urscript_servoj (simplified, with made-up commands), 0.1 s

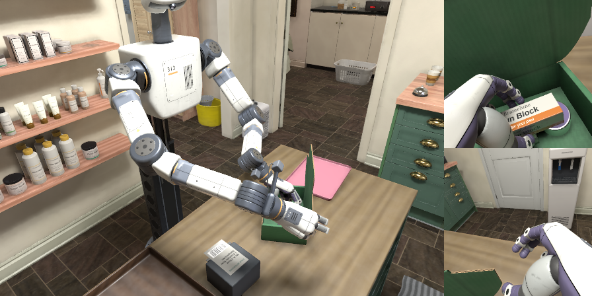R joints 64 24 -60 43 101 -41 8, 774 -140 188, -1 71 -71, 100 2 0, 46, tips 14 16 124, 24 78 125, 6 77 125, -10 40 66, -22 39 59. L joints 40 7 -65 76 -9 -76 105, 625 -10 48, 30 -21 -93, -81 -57 -13, 48, tips 15 -15 125, 24 -77 126, 6 -78 126, -10 -40 63, -21 -40 57. Torso joints 824. Base. Camera 1027 -797 820, -57 65 -50, 76 64 -4
right: servoj([1.1220, 0.4236, -1.0532, 0.7475, 1.7633, -0.7079, 0.1398])
right: rq_move(131)
right: set_thumb([0.014, 0.016, 0.124])
right: set_index([0.024, 0.078, 0.125])
right: set_middle([0.006, 0.077, 0.125])
right: set_ring([-0.010, 0.040, 0.066])
right: set_little([-0.022, 0.039, 0.059])
left: servoj([0.6933, 0.1147, -1.1352, 1.3230, -0.1535, -1.3314, 1.8269])
left: rq_move(129)
left: set_thumb([0.015, -0.015, 0.125])
left: set_index([0.024, -0.077, 0.126])
left: set_middle([0.006, -0.078, 0.126])
left: set_ring([-0.010, -0.040, 0.063])
left: set_little([-0.021, -0.040, 0.057])
set_torso([0.824])
set_base([0.000, 0.000, 0.0000])

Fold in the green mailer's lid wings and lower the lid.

right: rq_move(132)
right: set_index([0.024, 0.077, 0.125])
right: set_little([-0.021, 0.039, 0.059])
left: rq_move(132)
left: set_thumb([0.015, -0.016, 0.125])
left: set_index([0.024, -0.078, 0.126])
left: set_ring([-0.010, -0.040, 0.065])
left: set_little([-0.021, -0.040, 0.059])
set_base([0.000, 0.000, 0.0001])
